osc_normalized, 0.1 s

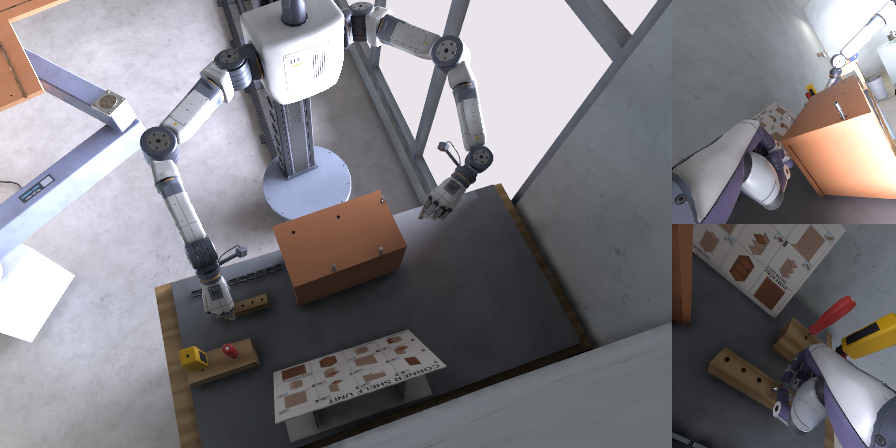R 667 -531 90, 0 0 -100, 99 -16 0, 1, tips 17 35 106, 18 57 108, 7 43 71, -10 41 63, -21 39 57. L 719 80 221, 12 -55 -83, -33 77 -55, 0, tips 21 -44 80, 18 -48 125, 6 -44 74, -10 -40 66, -23 -38 59. Base. Camera 1126 -419 1412, -38 20 -90, 46 89 0

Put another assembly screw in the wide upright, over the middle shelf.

[0.000, -0.001, 0.068, 0.000, 0.000, 0.000, 1.00, 0.000, 0.000, 0.000, 0.000, -0.007, -0.004, 0.000, 0.000, 0.000, 0.000, 0.000, 0.000, 0.000, 0.000, 0.000, 0.000, 0.000, 0.000, 0.000, 0.000, 0.000, 1.00, 0.000, 0.000, 0.000, 0.000, 0.000, 0.000, 0.000, 0.000, 0.000, 0.000, 0.000, 0.000, 0.000, 0.000, 0.000, 0.000, 0.000, 0.000]
